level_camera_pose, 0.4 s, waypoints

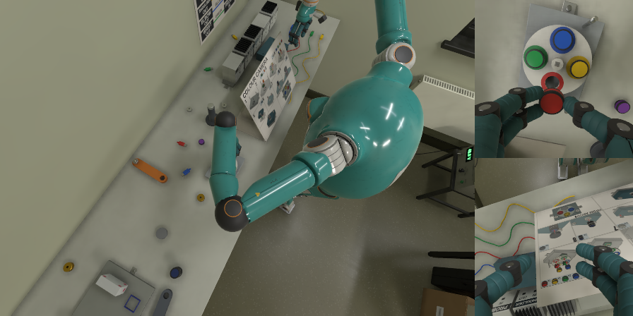R 274 659 835, 1 100 0, -65 0 -76, 50, tips 0 -34 146, 12 33 147, -12 33 147. L -27 847 384, 1 100 0, -96 0 28, 20, tips 0 18 145, 12 -20 147, -12 -19 146. Base. Camera 969, 2 92 39, 100 -2 0
R568665459501600500435500424050t500500500i500500500m500500500 L493712346501600500404500528020t500500500i500500500m500500500 B500500500

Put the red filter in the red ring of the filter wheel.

L494714347501600500404500528005t500493497i500507498m500505498
